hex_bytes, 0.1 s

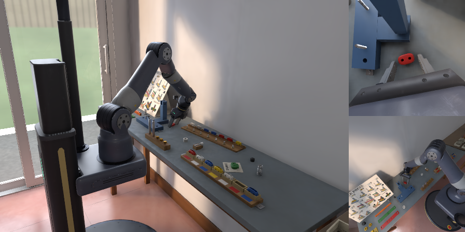R 3 555 1483, -36 89 29, 63 0 78, 60. Base. Camera 570, 1 32 95, 100 -2 0

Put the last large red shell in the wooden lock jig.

800800800800800800A3B800800800
